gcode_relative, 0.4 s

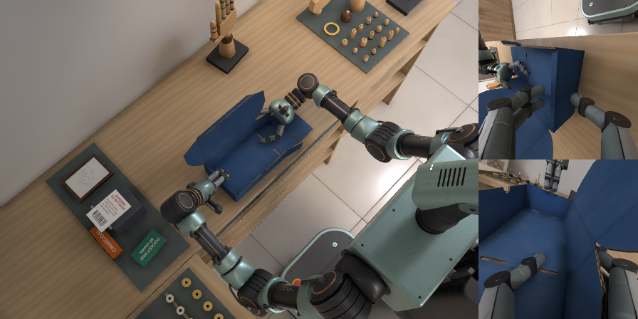R 576 -55 23, 10 94 -34, 93 3 36, 48, tips 0 -27 143, 12 41 147, -12 35 147. L 529 163 71, 8 -68 -72, 1 73 -69, 39, tips 0 27 144, 12 -29 146, -12 -29 146. Base. Camera 158 432 1402, 27 -26 -93, -71 -71 -1

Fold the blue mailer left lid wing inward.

T1 G91 G1 X0.0 Y0.0 Z0.0 A0.0 B0.0 C0.0 S53.0
T2 G91 G1 X-0.2 Y4.3 Z23.6 A-1.8 B-0.7 C0.1 S34.4
T2 M100 (thumb) 0.0 -1.1 0.5
T2 M100 (index) 0.0 1.1 0.0
T2 M100 (middle) 0.0 1.2 -0.1
